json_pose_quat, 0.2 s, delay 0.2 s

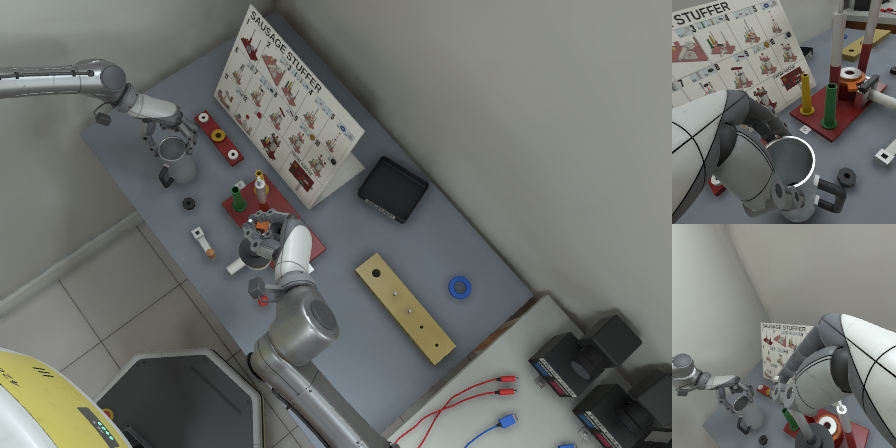R 485 32 434, -13 81 -57, 99 15 0, 0, tips 17 44 134, 17 62 136, 7 49 67, -11 47 60. L 554 380 128, -24 -34 -91, -82 57 0, 56, tips 13 -13 134, 27 -85 136, 7 -86 135, -11 -47 60. Base. Camera 321 -219 1340, 27 15 -95, 65 -76 7
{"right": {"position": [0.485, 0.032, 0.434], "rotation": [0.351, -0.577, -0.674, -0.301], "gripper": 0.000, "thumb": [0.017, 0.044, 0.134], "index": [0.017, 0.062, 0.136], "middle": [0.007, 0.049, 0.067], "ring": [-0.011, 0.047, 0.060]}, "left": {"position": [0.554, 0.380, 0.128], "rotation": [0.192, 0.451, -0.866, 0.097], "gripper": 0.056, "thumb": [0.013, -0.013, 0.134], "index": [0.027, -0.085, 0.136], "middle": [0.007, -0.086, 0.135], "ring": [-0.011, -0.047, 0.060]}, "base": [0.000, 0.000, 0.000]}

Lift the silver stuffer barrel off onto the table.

{"right": {"position": [0.487, 0.032, 0.434], "rotation": [0.342, -0.594, -0.659, -0.310], "thumb": [0.021, 0.068, 0.123], "index": [0.022, 0.036, 0.124]}, "left": {"position": [0.554, 0.380, 0.127], "gripper": 0.044, "thumb": [0.012, -0.012, 0.134], "index": [0.026, -0.085, 0.135], "middle": [0.006, -0.086, 0.135], "ring": [-0.011, -0.046, 0.061]}}
